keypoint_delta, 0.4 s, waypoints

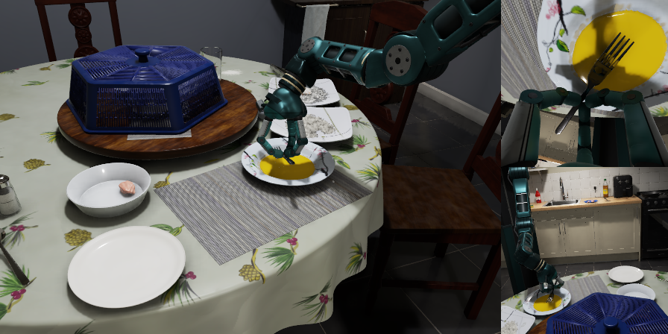R 95 486 842, 5 93 -36, 99 0 14, 5, tips 0 -15 136, 9 5 135, -7 4 136. Camera 549, 1 52 85, 100 -2 0

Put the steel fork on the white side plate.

R499493508507493483497493481t500503498i498499499m503498497
